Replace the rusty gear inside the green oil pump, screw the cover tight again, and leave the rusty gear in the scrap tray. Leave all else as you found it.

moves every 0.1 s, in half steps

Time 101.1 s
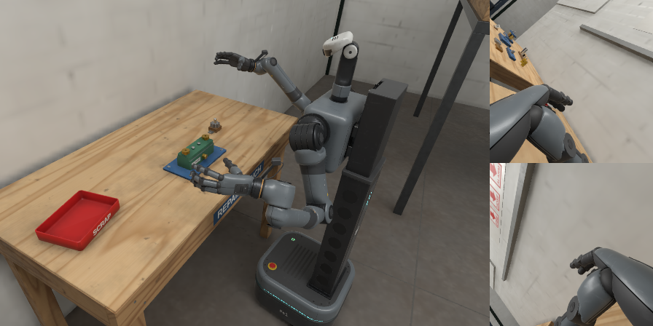C534 R487607621457497410414471542096t517487622i529606624m506607625r482607621e600670634 L481631444433497574573512567096t517513622i529394623m506393625r482393621e580695469

hold
R500494500 L500494500
R500480500e500482500 L500480500e499482498
R500464500e500464500 L500464500e500464500
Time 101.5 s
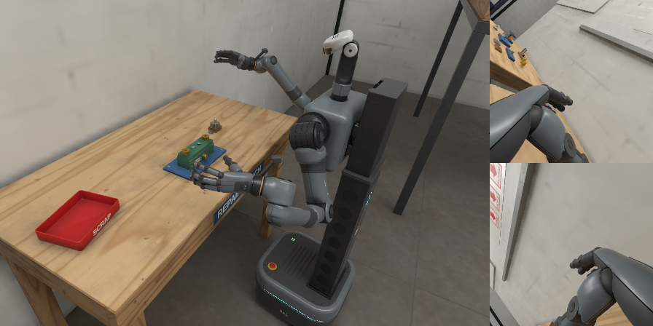C534 R487604621457497410414471543096t517487622i529606624m506607625r482607621e600669635 L481628444433498574573512567096t517513622i529394623m506393625r482393621e580694469

R502454499e500456500 L502456499e500456500
R502456499e500458500 L502456499e502458499
R500462500e502460499 L500462500e501460504
R498478501e503472498 L500478500e502470509
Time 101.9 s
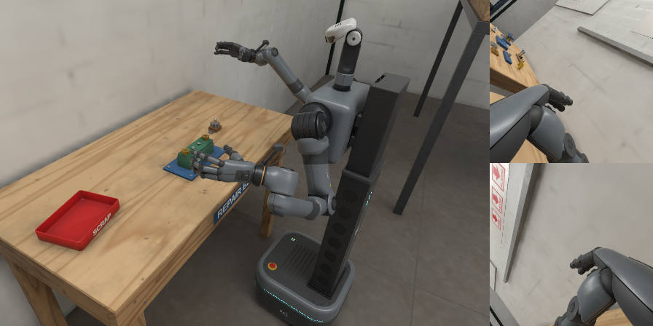C534 R487595621457497410414471542096t517487622i529606624m506607625r482607621e600659635 L481619444433498574573512567096t517513622i529394623m506393625r482393621e580684469

hold
R500500500
hold
hold
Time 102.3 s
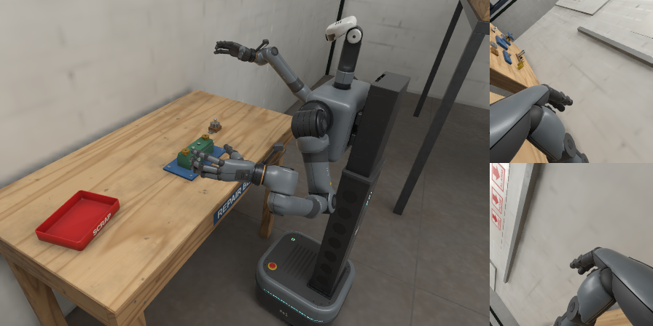C534 R487595621457497410414471542096t517487622i529606624m506607625r482607621e600658634 L481619444433497574573512567096t517513622i529394623m506393625r482393621e580683470

L500498500
B500500503
B501500514
B502500531
R498500497 L500500497 B503500547
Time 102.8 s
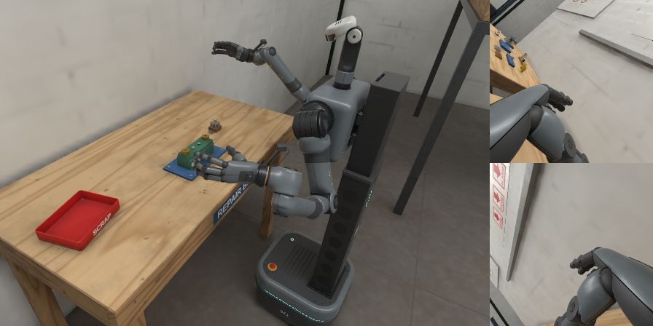C534 R483595617460496408413471539096t517487622i529606624m506607625r482607621e595658634 L484619439430498571570512570096t517513622i529394623m506393625r482393621e582683469

R496500495 B504500559
B504500566
R499500498 L502500499 B504500568
L502500499 B504500567
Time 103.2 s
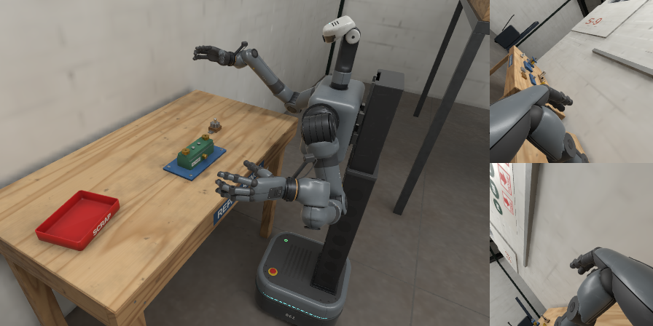C534 R465595592479497402407471521096t517487622i529606624m506607625r482607621e572658631 L501619418417497556556512582096t517513622i529394623m506393625r482393621e591682466

B504500561
B503500551
B503500537
R502498503 L500498503 B502500521
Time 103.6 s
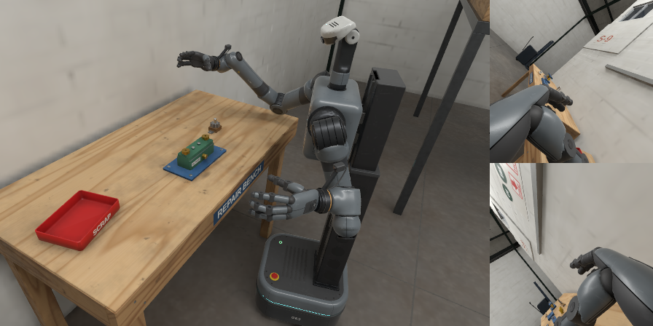C534 R455595570495497400405471506096t517487622i529606624m506607625r482607621e554658626 L518619403409498542542512590096t517513622i529394623m506393625r482393621e599682466

hold
R502500506 L498498504
hold
hold
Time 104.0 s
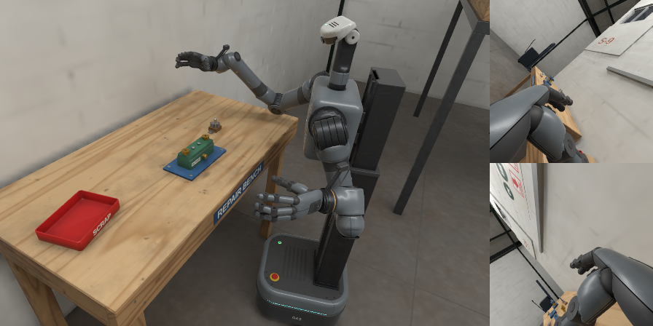C534 R454595569496497400405471505096t517487622i529606624m506607625r482607621e553658625 L519619403409498541541512591096t517513622i529394623m506393625r482393621e600683466

hold
hold
hold
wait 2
Lr501516502
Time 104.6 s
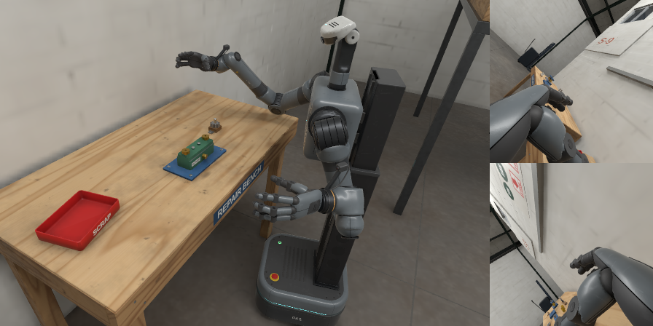C534 R454595569496497400405471505096t517487622i529606624m506607625r482607621e553658625 L518619403409497541541512590096t517513622i529394623m506393625r482393621e600683466

Lr504543493
Lr505562466
Lr503549448
Lr501525457
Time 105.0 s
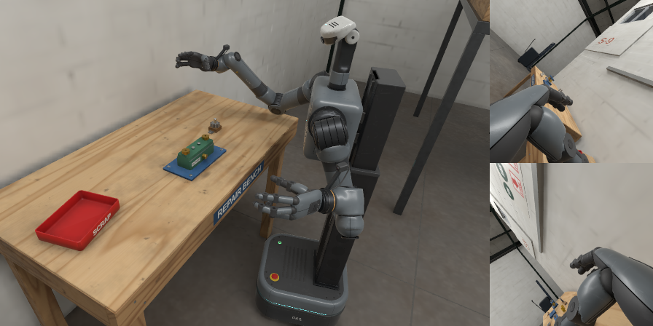C534 R454595569496497400405471505096t517487622i529606624m506607625r482607621e553658625 L518619403409497541541512590096t517513622i529394623m506393625r487455592e600683466

hold
Lr500501493
Lr500499495
hold
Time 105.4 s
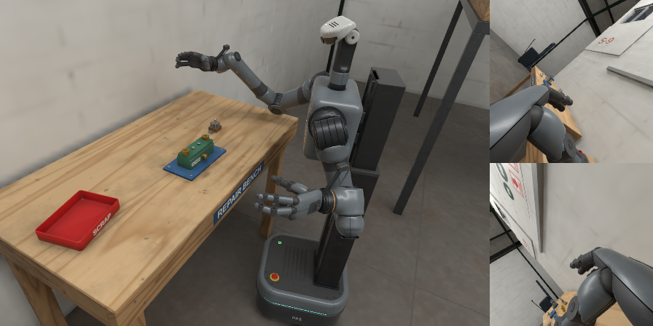C534 R454595569496497400404471505096t517487622i529606624m506607625r482607621e553658625 L518619403409497541541512590096t517513622i529394623m506393625r487460569e600683466

Rr501485501
Rr504457493
Rr505438466
Rr503450449
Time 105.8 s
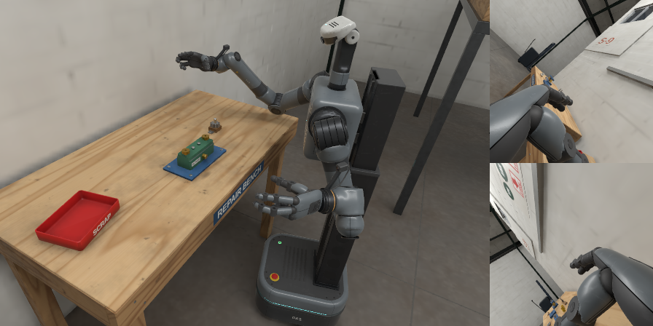C534 R454595569496497400404471505096t517487622i529606624m506607625r486564613e553658625 L518619403409497541541512590096t517513622i529394623m506393625r487459567e600683466

Rr501475456
Rr500495478
Rr500499493
Rr500501496
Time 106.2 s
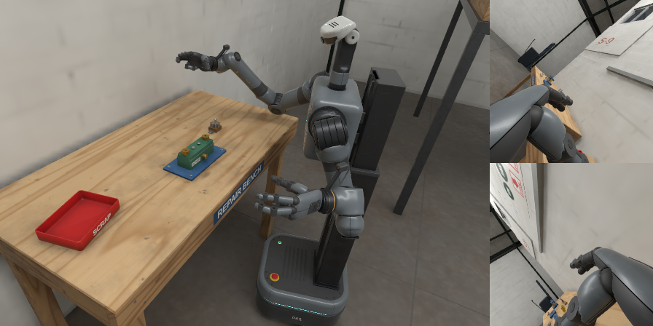C534 R454595569496497400404471505096t517487622i529606624m506607625r487540570e553658625 L518619403409497541541512590096t517513622i529394623m506393625r487459567e600683466

L498498501501500502500
L494492505505504504500
Rr500500499 L487482510512508509500
L481472514521512514500e496500485
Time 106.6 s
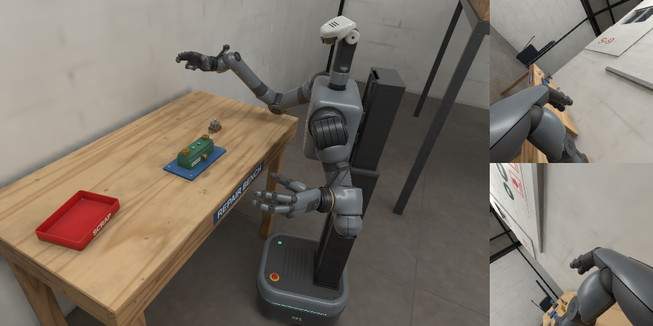C534 R454595569496497400405471505096t517487622i529606624m506607625r487541567e553658625 L517617404410492544543510590096t517513622i529394623m506393625r487459567e599683465

L474462519529518518500e498498481
L471452524535524524500e494498475
L467448530544530525500e490500473
L464444535554536525500e486498468
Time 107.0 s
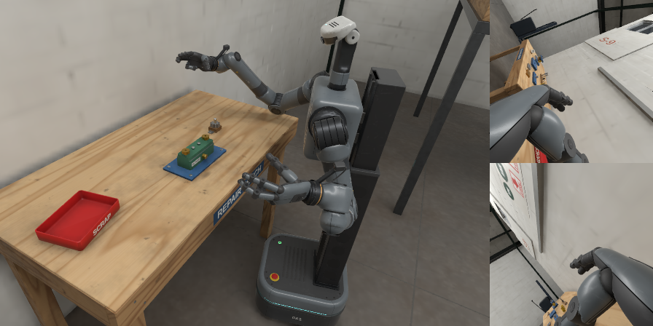C534 R454595569496497400404471505096t517487622i529606624m506607625r487540567e553658625 L511606410423465553558495581096t517513622i529394623m506393625r487459567e597682459

L460440537561544524500e484498465
L459442538566550521500e481496462
L457446540572556516500e481494462
L453452540578562511500e482492459
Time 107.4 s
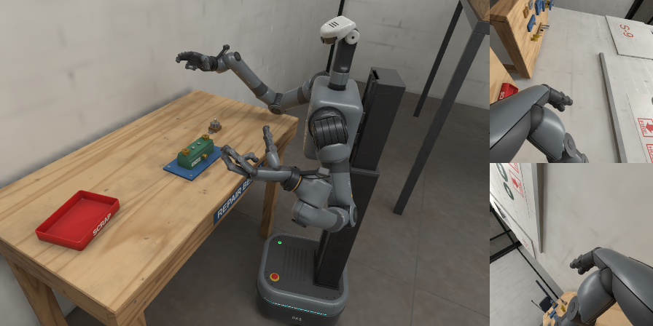C534 R454595569496497400405471505096t517487622i529606624m506607625r487540567e553658625 L503591419452428550585473544096t517513622i529394623m506393625r487459567e593681451

L448460541584568505500e480490457
L442472543586572495500e480488457
L436484548588576487500e480486457
L430496553589578478500e478484457
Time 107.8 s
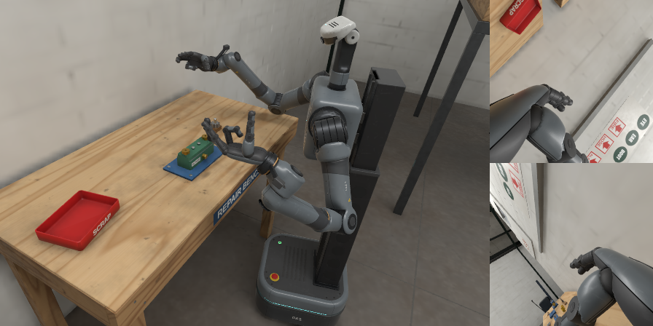C534 R454595569496497400404471505096t517487622i529606624m506607625r487540567e553658625 L491584427468406514589465471096t517513622i529394623m506393625r487459567e589679441

L424510559587576470500
L421524564587574462500
L414534555586566455500
L402548543586554445500
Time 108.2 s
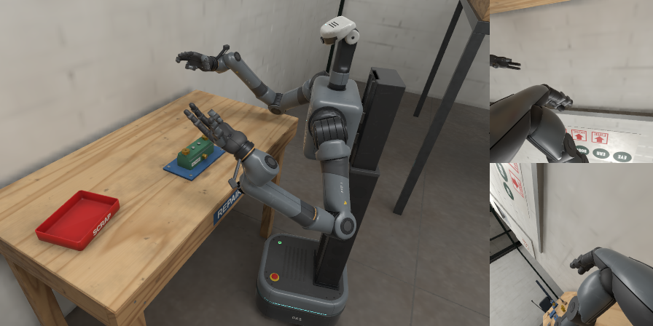C534 R454595569496497400404471505096t517487622i529606624m506607625r487540567e553658625 L472588439441422478548488413096t517513622i529394623m506393625r487459567e583674431

L399572538582540436500
L406598541576528431500
L420616540569518428500
L439626536560510430500
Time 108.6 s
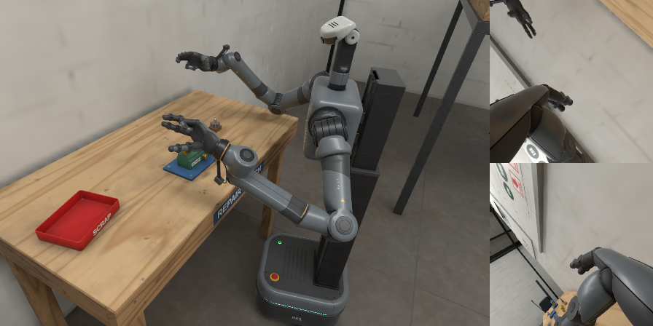C534 R454595569496497400404471505096t517487622i529606624m506607625r487540567e553658625 L450611448408480466529525408096t517513622i529394623m506393625r487459567e577661417

L459628528549502436500
L476622518540494440500
L488608511532490446500e483452470
L498592507525490456500e486456475
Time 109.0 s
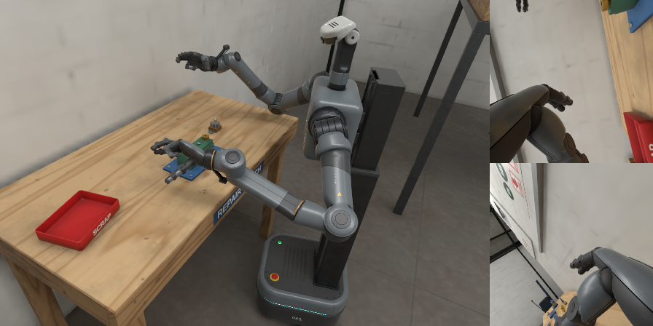C534 R454595569496497400404471505096t517487622i529606624m506607625r487540567e553658625 L443640452412534466546537419096t517513622i529394623m506393625r487459567e573651409

L504572502518490467500e490464483
L504552499512492476500e492474489
L504530499505496486500
L503510500501498494500
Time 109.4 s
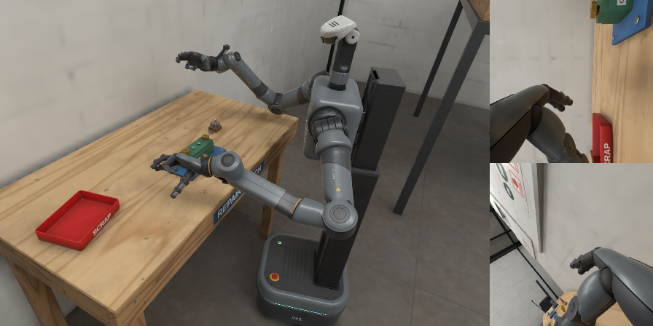C534 R454595569496497400405471505096t517487622i529606624m506607625r487540567e553658625 L444653452423553465558535426096t517513622i529394623m506393625r487459567e571646407

hold
hold
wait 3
L498498501
hold
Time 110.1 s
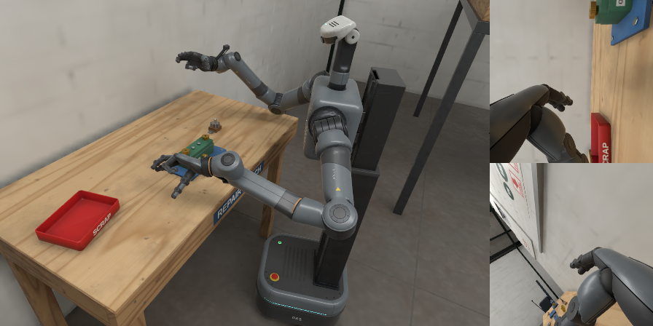C534 R454595569496497400404471505096t517487622i529606624m506607625r487540567e553658625 L444653453423554465558534426096t517513622i529394623m506393625r487459567e571645407

hold
hold
R502504496515502496500t500505501i500496501m500495500 L502494516502502496500t500495501i500504501m500505500
R506512491531504494500t500510502i499490501m500489500 L504488535506502488500t500490502i499510501m500511500
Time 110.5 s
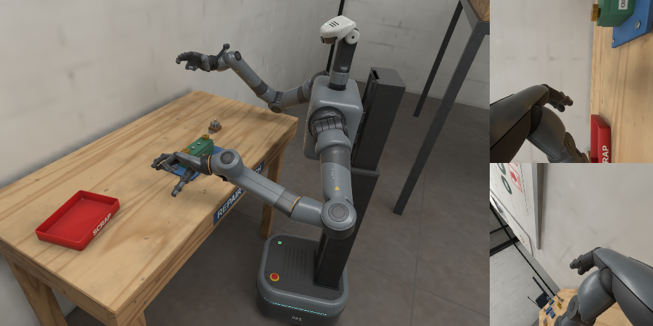C534 R454596568495505400404472504096t517489622i529603624m506605625r487540567e553656627 L445652455424556466558534426096t517511622i529397624m506396625r487459567e570644406

R512524483544506492500t500513502i499489501m500488500 L504482552509502478500t500487502i499511501m500512500
R515540474556508488500t500512501i499488500m500488500 L505480566511504472500t500488501i499512500m500512500
R516550465560510487500i499489500m500488500 L505482574514504465500i499511500m500512500
R517558460560510487500i499488500m500488500 L505486576514504459500i499512500m500512500
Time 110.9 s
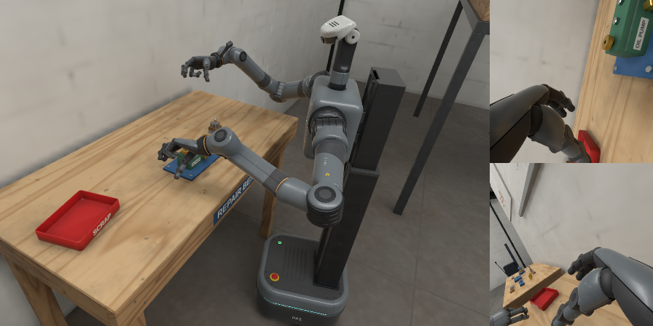C534 R458607562490545411402479500069t517503626i527588625m506589625r487540567e554646635 L446649470439575474564526427069t517497626i527412625m506411625r487459567e557630403

R519564458560508487500i499488500m500488500 L505490576516506458500i499512500m500512500
R519568456560508487500t500502498i499495500m500494500 L504492575519506456500t500498498i499505500m500506500
R521572454562508486500t500508499i500495500m500495500 L504494575521504454500t500492499i500505500m500505500
R520576453563510488500t500510500i500497500m500496500 L502498576519504456500t500490500i500503500m500504500
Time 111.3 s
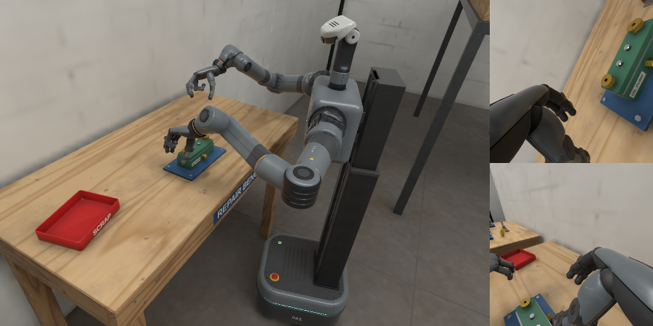C534 R462624554492582443401490500056t517508624i526579625m506580625r487540567e549635637 L448649487467594486568513428055t517492624i526421625m506420625r487459567e540619407

R518580451562508489500t500511500 L503504580518506457500t500489500m500503500
R517582452560508487500t500513499i499492499m500492498r500500499 L503506580517508460500t500487499i499508499m500508498r500500499
R516584455560508487500t500501500i500499500m500499500r500499500 L504510575515506466500t500499500i500501500m500501500r500501500
R516582461554508489500t500503500i500499500m500499500r500500501 L505512564511504474500t500497500i500501500m500501500
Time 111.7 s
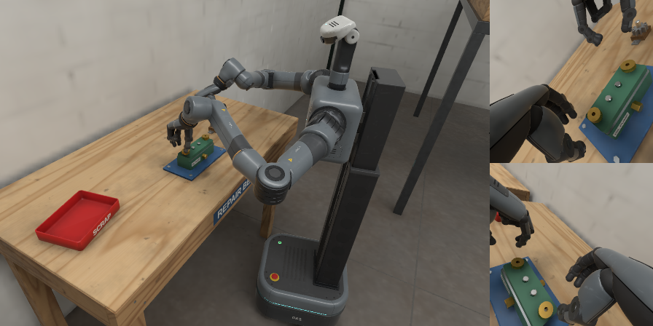C534 R466643545497599485400498504041t517517623i526574625m506574624r487540566e537628628 L449651504495600497567501425040t517483623i526426625m506426624r487460566e524626418

R511568472537506492500t500498500i500503500m500503501r500500501 L505512546506502485500t500502500i500497500m500497501
R508550484521502494500i500502500 L502510533504500495500i500498500
R505526494510500497500m500502500 L502506519r500499500
Lm500499500
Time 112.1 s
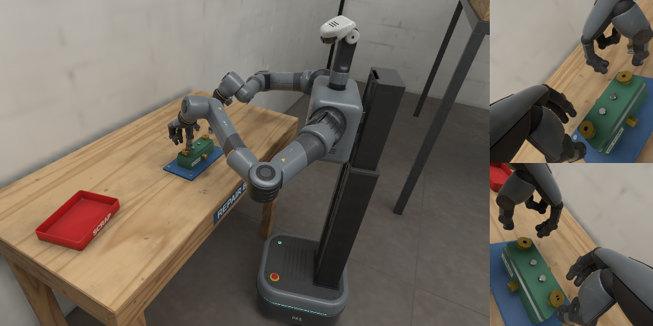C534 R467652542500600500400500505044t517517623i526577625m506577624r487540567e531627621 L450653511500600500566500425043t517483623i526423625m506424625r487460567e519629423

hold
R500500500
hold
hold
R499510498 L502508513500502500500
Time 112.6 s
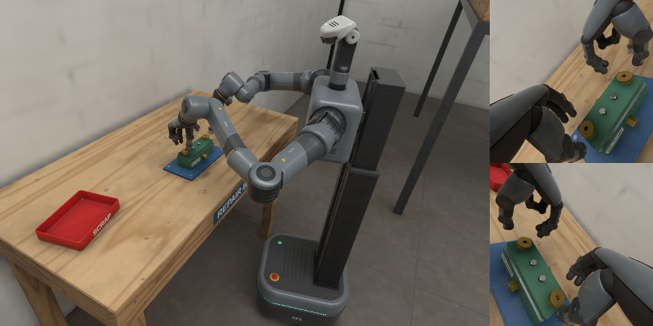C534 R467653542500600500400500505044t517517623i526577625m506577624r487540567e531627621 L450653510500600500566500425043t517483623i526423625m506423625r487459567e519629423

R498522494 L504520522
R496530495 L503528518500502500500
R498532497 L502530509
R502530499 L501528504
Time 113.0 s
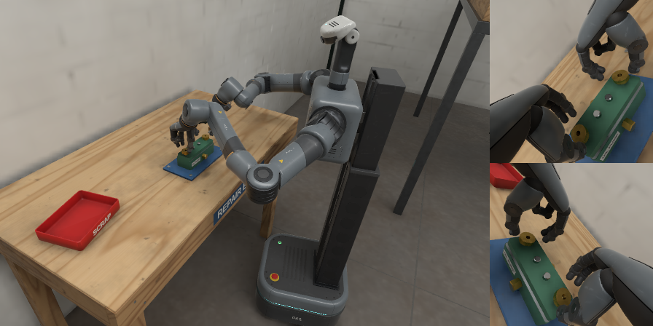C534 R467658542500600500400500505044t517517623i526577625m506577624r487540567e532630621 L451659514500600500565500424043t517483623i526423625m506423625r487459567e518632424

R500524500 L500520503
R490514500e498496501 L493512508
R478504504e496492498 L489504516
R473498518 L496500528
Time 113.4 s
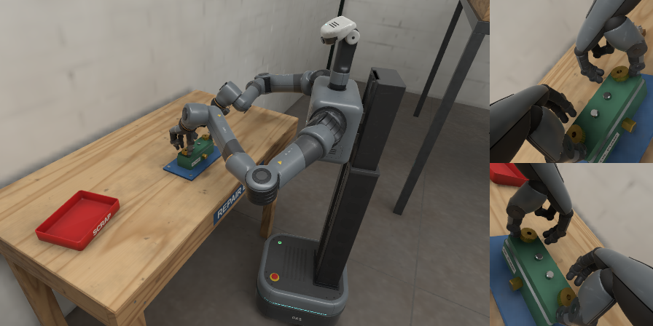C534 R465662542500600500400500505048t517512624i526577625m506577624r487540567e532630621 L450661516500600500565500424047t517487623i526423625m506423625r487459567e517634426

R471500532 L503500538
R461500532t499509500 L494500542t501493500
R455500516t500514500 L474500539t501490500
R460502490t502515500 L460502520t499489500
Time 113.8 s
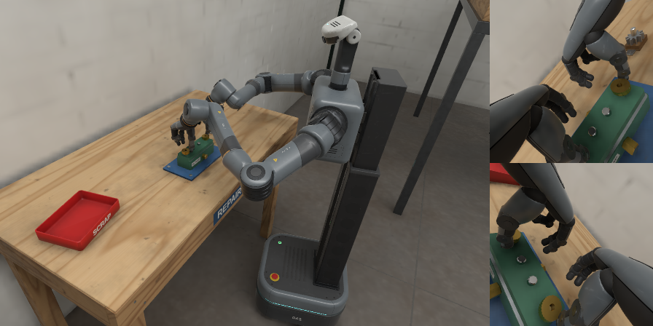C534 R458662547500600500400500505048t514512624i526577625m506577624r487540567e532630621 L449661524500600500565500424048t519488624i526423625m506423625r487459567e513635432

R476502465t503511500 L455502494t498490500
R502498456t501502500 L468498471t497495500
R523496460t501497500 L488496461t498499500
R538498477t501494500 L508496464t499504500
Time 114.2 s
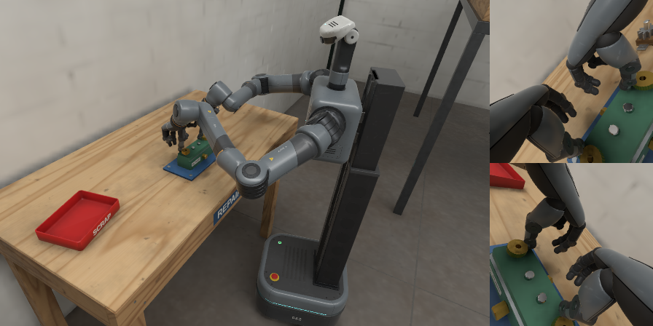C534 R456662539500600500400500505036t517525623i526577625m506577624r487540567e528630615 L441661519500600500565500424037t517477623i526423625m506423625r487459567e512634432

R542500493t500490501 L524498472t500507500
R536502515t498486501e515502526 L536500485t501510500
R526500535t495485501e519496536 L545500504t502511501
R504500549t493488500 L538498527t504508500
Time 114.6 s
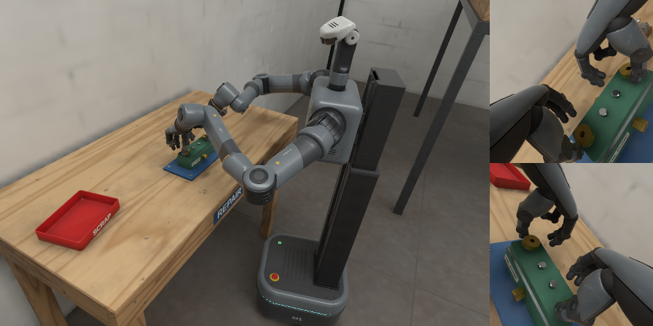C534 R463662539500600500400500505045t522516624i526577625m506577624r487540567e530630619 L447662514500600500565500424045t513485623i526423625m506423625r487459567e517634427

R481500554t492494500 L519496546t505503500
R463502540t493502500 L496500548t504499500
R455502516t496508500 L476502538t503494500
R464502485t499508500 L464502515t500491500
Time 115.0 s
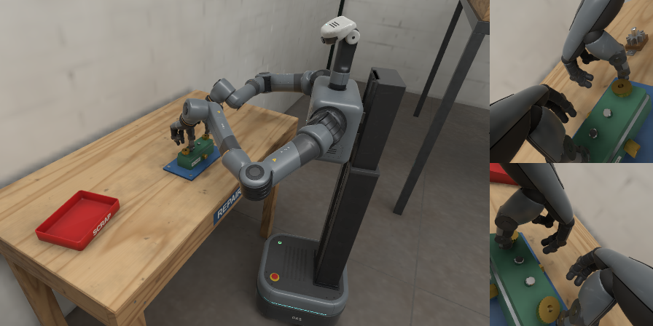C534 R458662547500600500400500506051t514509624i526577625m506577624r487540567e532629621 L448661524500600500565500424051t520491623i526423625m506423625r487459567e513635432

R481500464t502506500 L461500492t498492500
R503498458t504505500 L470498473t495494500
R524500455t506502500 L482500459t494498500
R538502464t507497501 L504500455t494501500
